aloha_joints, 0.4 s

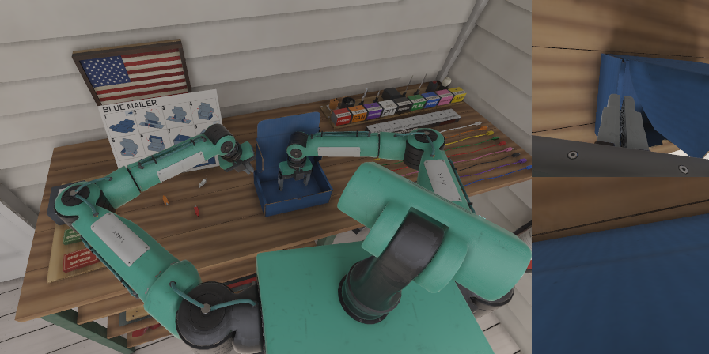R joints 88 19 -103 87 90 -77 60, 598 -33 15, -3 -1 -100, 15 -99 0, 92. L joints 89 48 -89 110 91 -64 67, 587 138 141, 19 -40 -90, 7 -90 42, 3. Torso joints 631. Base. Camera -65 179 893, 63 -10 -77, -13 -99 2
[1.553, 0.846, -1.554, 1.913, 1.594, -1.118, 1.169, 0.03, 1.538, 0.325, -1.802, 1.525, 1.572, -1.344, 1.048, 0.84, 0.631, 0.000, 0.000, 0.000]

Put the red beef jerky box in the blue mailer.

[1.614, 1.063, -1.569, 2.053, 1.610, -1.279, 1.112, 0.31, 1.676, 0.424, -1.782, 1.823, 1.489, -1.372, 1.178, 0.67, 0.632, 0.000, 0.000, 0.000]
